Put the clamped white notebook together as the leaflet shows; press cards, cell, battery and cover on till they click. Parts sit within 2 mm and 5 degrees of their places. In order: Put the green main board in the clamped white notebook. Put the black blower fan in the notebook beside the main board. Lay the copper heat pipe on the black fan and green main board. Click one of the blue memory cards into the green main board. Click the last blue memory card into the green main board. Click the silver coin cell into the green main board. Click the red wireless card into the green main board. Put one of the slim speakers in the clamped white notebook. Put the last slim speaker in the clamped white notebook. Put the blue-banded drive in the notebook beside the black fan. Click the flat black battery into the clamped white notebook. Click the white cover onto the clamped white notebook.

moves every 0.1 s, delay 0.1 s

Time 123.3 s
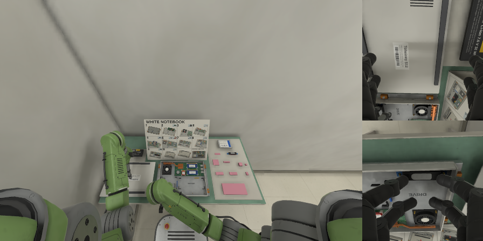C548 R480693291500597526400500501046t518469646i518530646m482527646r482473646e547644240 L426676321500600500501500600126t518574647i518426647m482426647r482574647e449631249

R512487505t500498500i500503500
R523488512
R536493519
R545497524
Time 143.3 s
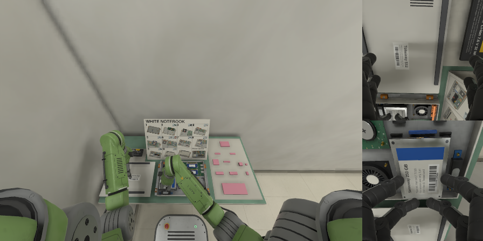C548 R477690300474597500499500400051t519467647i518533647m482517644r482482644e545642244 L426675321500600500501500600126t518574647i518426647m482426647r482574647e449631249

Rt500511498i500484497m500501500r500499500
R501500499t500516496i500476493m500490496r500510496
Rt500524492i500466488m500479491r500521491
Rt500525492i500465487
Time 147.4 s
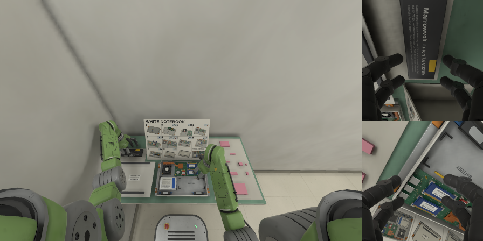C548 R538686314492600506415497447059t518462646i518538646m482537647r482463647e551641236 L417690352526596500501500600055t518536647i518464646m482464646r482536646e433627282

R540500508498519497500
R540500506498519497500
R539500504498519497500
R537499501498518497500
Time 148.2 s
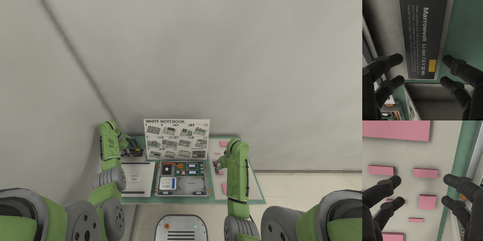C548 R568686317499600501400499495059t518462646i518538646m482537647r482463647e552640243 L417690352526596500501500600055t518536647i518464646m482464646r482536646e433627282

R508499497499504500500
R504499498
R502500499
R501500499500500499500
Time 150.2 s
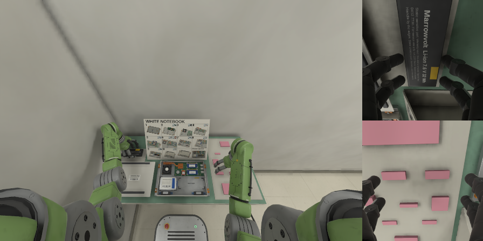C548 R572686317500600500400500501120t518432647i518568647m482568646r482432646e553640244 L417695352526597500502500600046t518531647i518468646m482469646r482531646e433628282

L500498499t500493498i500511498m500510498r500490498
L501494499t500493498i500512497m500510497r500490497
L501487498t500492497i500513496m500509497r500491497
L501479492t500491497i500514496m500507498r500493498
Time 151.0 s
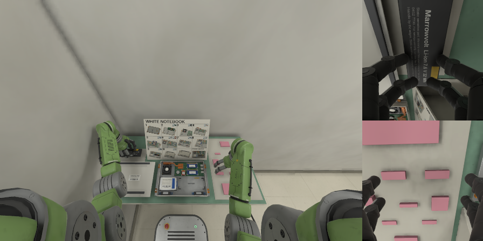C548 R572686316500600500400500501120t518432647i518568647m482568646r482432646e553640243 L419686342525597500501500600038t518526646i518472647m482487643r482513643e437631269

L528500452t500486495i500521493m500504498r500496498
L537500460t500485495i500522492m500504498r500496498
L544500468t500484495i500523492m500504499r500496499
L549500476t500483495i500525492m500504499r500496499
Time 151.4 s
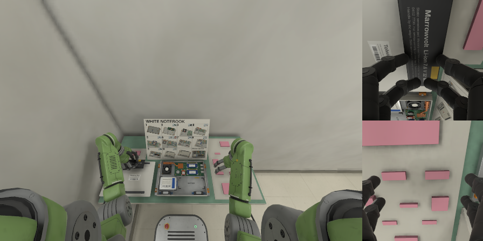C547 R572686317500600500400500501120t518432647i518568647m482568646r482432646e553640244 L432686324525597500501499600038t518526646i518472647m482491641r482509641e447635251

L552500482t500482494i500526491m500504499r500496499
L554500485t500481493i500527490m500504498r500496498
L554500486t500480493i500529489m500505498r500495498
L553500486i500530488m500506497r500494497
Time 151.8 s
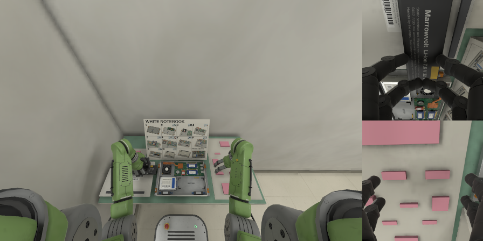C548 R572686317500600500400500501120t518432647i518568647m482568646r482432646e552640244 L454686316525597500501500600038t518526646i518472647m482494640r482507640e452637240

L553500486t500479492i500531488m500507497r500493497
L554500486t500478492i500532487m500508496r500492496
L554500486t500477491i500534486m500509496r500491496
L554500486t500476491i500535485m500510495r500490495
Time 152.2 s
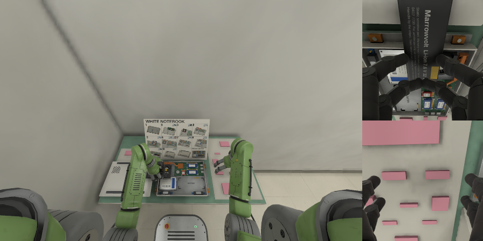C548 R572686317500600500400500501120t518432647i518568647m482568646r482432646e552640244 L477686310525597500502500600038t518526646i518472647m482494640r482506640e451639235

L554499486t500475490i500536484m500511494r500489494
L553499486t500474489i500537483
L553499486i500538482m500513493r500487493
L550499487t500473488i500539481m500514492r500486492
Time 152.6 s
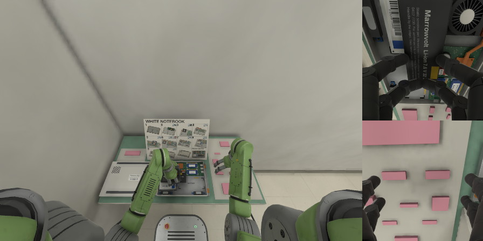C548 R572686317500600500400500501120t518432647i518568647m482568646r482432646e552640244 L500686305525597500502500600038t518526646i518472647m482494640r482506640e451641238

L544499488
L536500490t500472488i500540481
L528502492i500541479m500515491r500485491
L517505495t500471487i500542479m500516491r500484491
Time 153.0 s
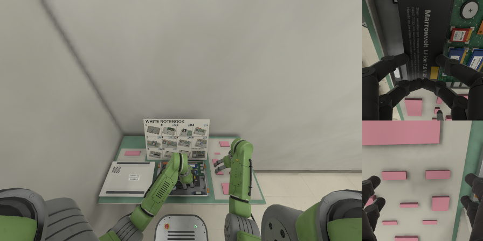C548 R572686317500600500400500501120t518432647i518568647m482568646r482432646e552640244 L517686300525597500502500600038t518526646i518472647m482495640r482505640e454641242

L507506498
L502504499
L500502499
hold
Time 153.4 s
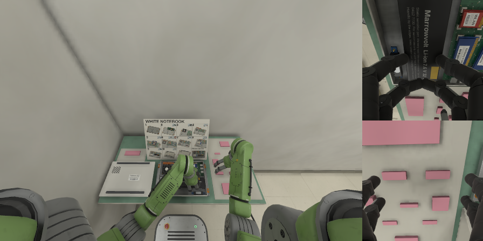C548 R572686317500600500400500501120t518432647i518568647m482568646r482432646e552640244 L521689299525597500502500600038t518526646i518472647m482495640r482505640e455642243

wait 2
L500499499
hold
L500500500
L500501501500500501500
L500502501
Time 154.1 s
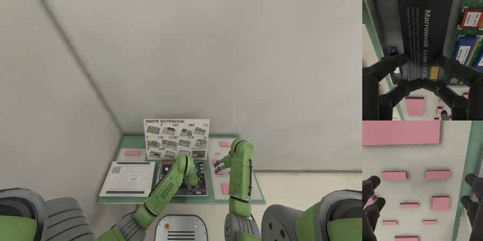C548 R572686317500600500400500501120t518432647i518568647m482568646r482432646e552640244 L521689300525597499502500600038t518526646i518472647m482495640r482505640e455642243

L500503501500500501500
L499504500
L499504499
L499503499
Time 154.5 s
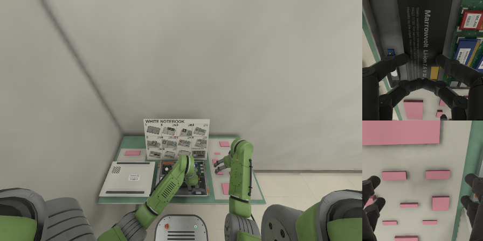C548 R572686317500600500400500501120t518432647i518568647m482568646r482432646e552640244 L521691300524597499502500600038t518526646i518472647m482495640r482505640e456642243

L500503499
L500503499
L499502499
L499501499
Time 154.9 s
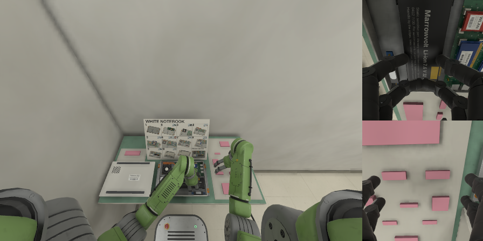C548 R572686317500600500400500501120t518432647i518568647m482568646r482432646e552640244 L521693300524597499502501600038t518526646i518472647m482495640r482505640e456642243

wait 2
L499503499
L499504499
L499506499
L499508499
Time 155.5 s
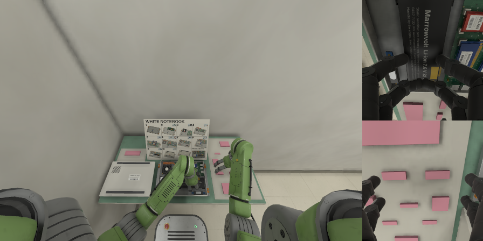C547 R572686317500600500400500501120t518432647i518568647m482568646r482432646e552640245 L521693301524597499502501600038t518526646i518472647m482495640r482505640e456642244

L499510499
L499511498t500470487i500544478m500517490r500483490
L500512498t500469486i500545477m500518489r500482489
L500514499t500468485i500547476m500520488r500480488
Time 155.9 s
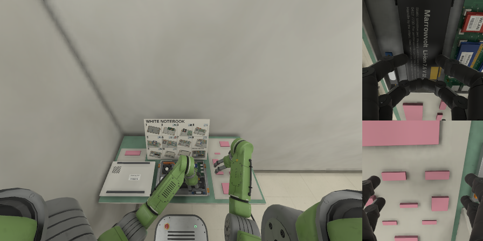C547 R572686317500600500400500501120t518432647i518568647m482568646r482432646e553640245 L522693301524597499501500600038t518525646i518471646m482495640r482505640e457643244

Li500547475m500520487r500480487
Lt500467484i500549474m500521486r500479486
L499511498m500522486r500478486
L499507498t500466483i500551472m500523485r500477485
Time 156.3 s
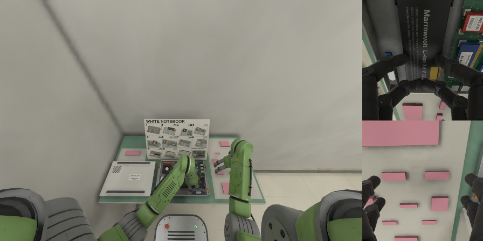C547 R572686317500600500400500501120t518432647i518568647m482568646r482432646e553640245 L522693301524597499501500600038t518525646i518471646m482495639r482505639e457643245

L499504498t500465483
L499501498
L500500498
hold
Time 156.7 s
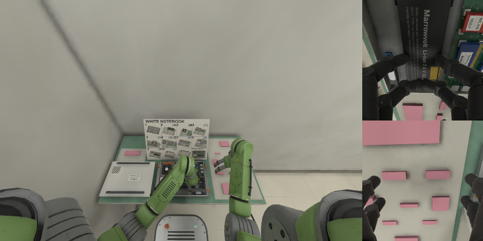C548 R572686317500600500400500501120t518432647i518568647m482568646r482432646e552640244 L521693300524597499501501600038t518525646i518471646m482495639r482505639e456642243

hold
R500499499i500490501m500489501 Lt500467484i500549473m500521486r500478486
Ri500477504m500477504
Ri500477503m500477503
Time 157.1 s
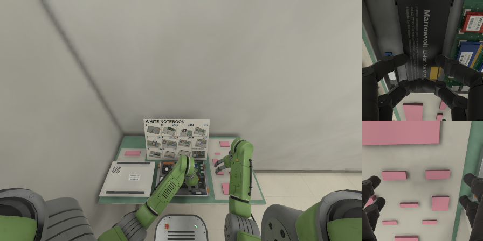C548 R572686317500600500400500501111t518432647i518559648m482558648r482432646e552640244 L521693300524597499502501600038t518525646i518471646m482495639r482505639e456642243

Ri500477501m500478501
Ri500478499m500478499
Ri500478498m500478498
Ri500478496m500479496
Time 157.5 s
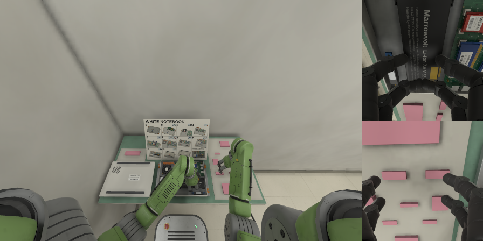C548 R572686317500600500400500501082t518432647i518531649m482530649r482432646e552640244 L521693300524597499502501600038t518525646i518471646m482495639r482505639e456642243

Ri500479494m500479494
Ri500480493m500480493
Ri500481491m500481491
Ri500482490m500482490
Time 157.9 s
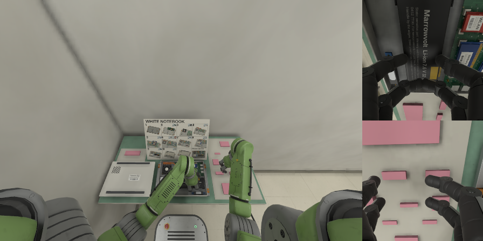C548 R572686317500600500400500501057t518432647i518506641m482505641r482432646e552640244 L521693300524597499502501600038t518525646i518471646m482495639r482505639e456642243

Ri500484490m500484490
Ri500488490m500488490
hold
R499500499
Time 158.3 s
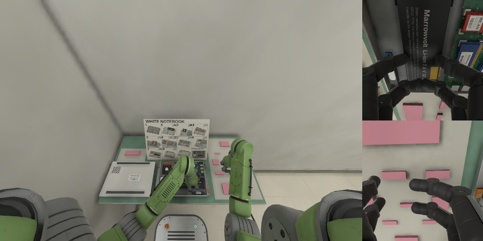C548 R572686317500600500400500501041t518432647i518489629m482489629r482432646e552640244 L521693300524597499502501600038t518525646i518471646m482495639r482505639e456642243

Rm500499499
hold
hold
hold
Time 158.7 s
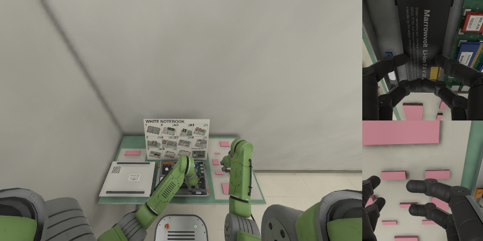C548 R572686317500600500400500501040t518432647i518488628m482488628r482432646e552640244 L521693300524597499502501600038t518525646i518471646m482495639r482505639e456642243

hold
Lt500472488i500544479m500516491r500484491
R498499499 L500499498t500498501i500515498m500488507r500512507
R492499498 L500494498t500532503i500476503m500451510r500549510
R484499498 L498489499501499500500t500542501i500460500m500438506r500562506
R474500498 L489485503500496500500t500539498i500456498
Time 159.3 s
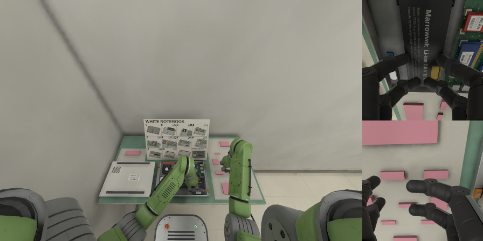C548 R569686317500600500400500501040t518432647i518488628m482488628r482432646e552640243 L521692300524597499501500600061t518542650i518464649m482469650r482531650e455642243

R464500497 L477485507499492501500t500517497i500476496
R455499496 L464490511499487502500i500493498
R449499497 L454496515499483503500
R447499497 L449499516499481503500
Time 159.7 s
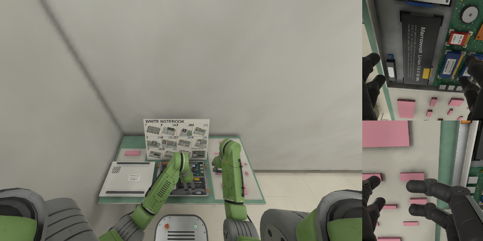C548 R553686316501600500400501501040t518432647i518488628m482488628r482432646e550641241 L509687304522597502487501599121t518568647i518431646m482433647r482567647e452641240

R447499496 L449500516499481503500
R448499496 L449500516499481504500
R448500497 L449500516499481504500
R447500497 L449500517499480504500
